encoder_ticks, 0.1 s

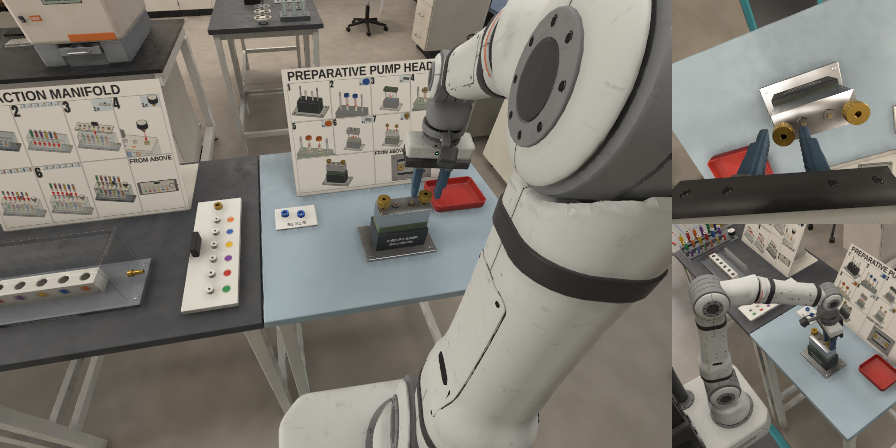R joints 15 3 115 -1 62 -3, 450 -104 995, 0 -1 -100, 20 98 -1, 34. Torso joints 393. Camera 2 139 1423, 67 -9 -74, -14 -99 0
2216,2084,3357,2042,2751,2017,34,393

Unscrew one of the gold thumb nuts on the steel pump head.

2215,2088,3363,2041,2740,2018,34,393
